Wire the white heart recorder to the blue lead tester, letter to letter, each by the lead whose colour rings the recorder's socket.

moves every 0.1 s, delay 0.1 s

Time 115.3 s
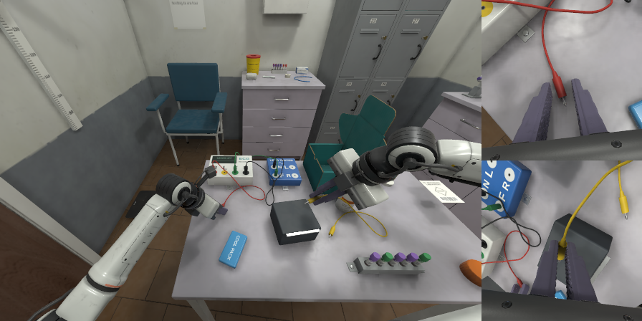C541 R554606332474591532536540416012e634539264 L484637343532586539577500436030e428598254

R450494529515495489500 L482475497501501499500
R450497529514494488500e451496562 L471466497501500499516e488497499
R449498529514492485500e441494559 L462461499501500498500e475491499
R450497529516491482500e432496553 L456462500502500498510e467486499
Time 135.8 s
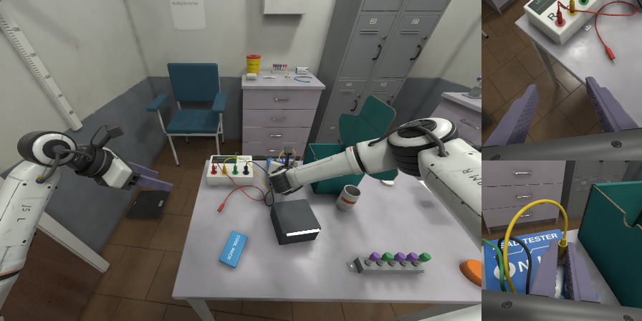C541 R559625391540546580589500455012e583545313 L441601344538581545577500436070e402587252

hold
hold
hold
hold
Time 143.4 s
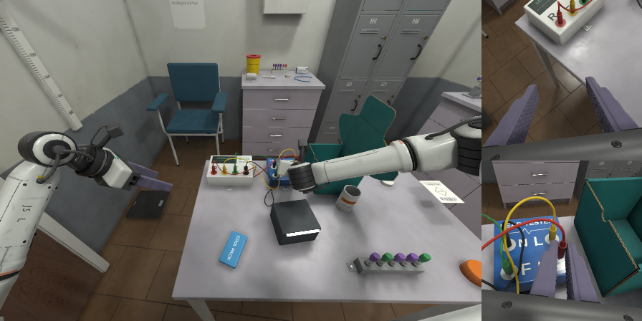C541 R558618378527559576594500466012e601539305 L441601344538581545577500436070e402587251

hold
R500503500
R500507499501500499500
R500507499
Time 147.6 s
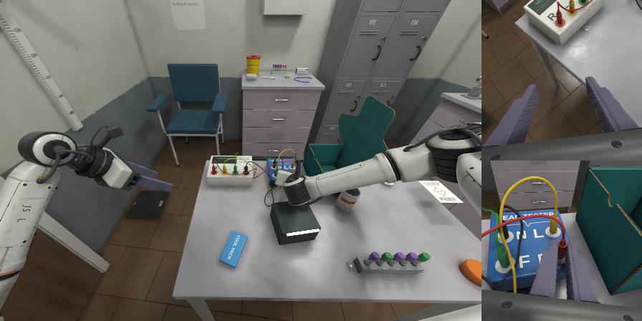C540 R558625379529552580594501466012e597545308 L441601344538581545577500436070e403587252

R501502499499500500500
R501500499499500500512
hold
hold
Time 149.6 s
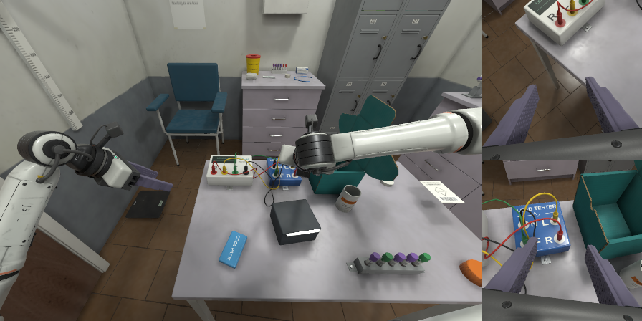C541 R552599360523572565594500466070e607529301 L441601344538581545577500436070e402587251

hold
hold
hold
hold
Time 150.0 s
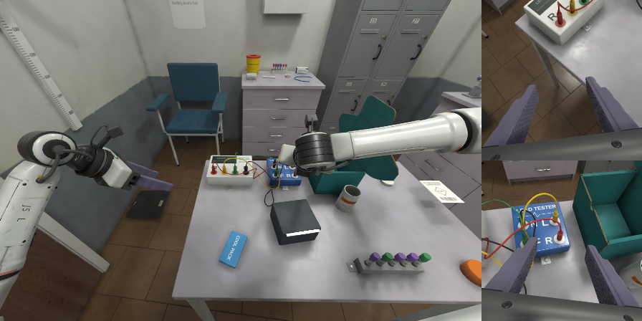C541 R552599360523572565594500466070e607529301 L441601344538581545577500436070e402587251

hold
hold
hold
hold
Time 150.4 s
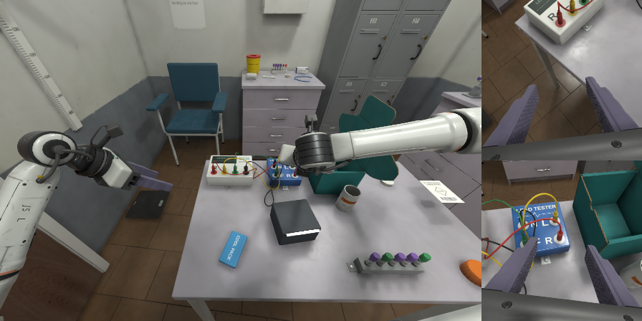C541 R552599360523572565594500466070e607529301 L441601344538581545577500436070e402587251

done
